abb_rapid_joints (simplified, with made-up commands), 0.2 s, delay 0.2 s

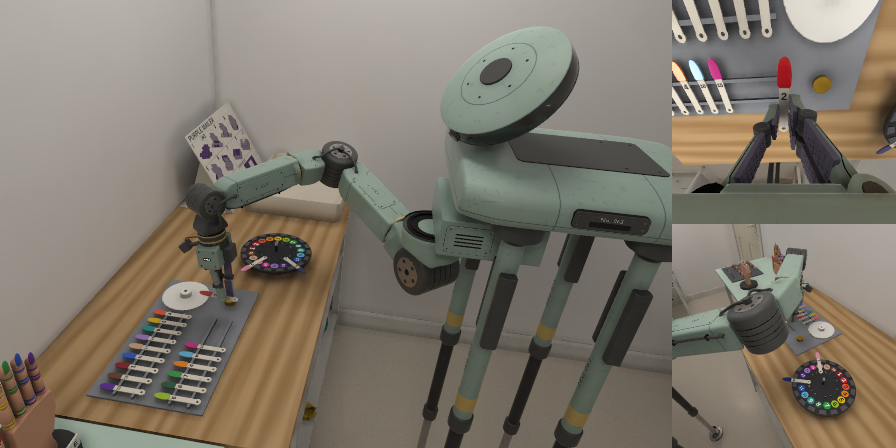R joints 52 108 -90 102 -66 90 55, 694 10 95, -12 2 -99, -9 -100 -1, 12. Torso joints 618. Base. Camera 358 928 853, 7 -86 -50, -99 -12 7
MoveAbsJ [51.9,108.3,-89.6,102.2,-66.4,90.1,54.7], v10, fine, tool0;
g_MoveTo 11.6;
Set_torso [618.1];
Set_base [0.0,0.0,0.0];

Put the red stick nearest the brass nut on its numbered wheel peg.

MoveAbsJ [66.0,107.3,-89.0,99.2,-69.2,91.9,44.9], v400, fine, tool0;
g_MoveTo 9.5;
Set_base [-0.1,-0.2,0.0];
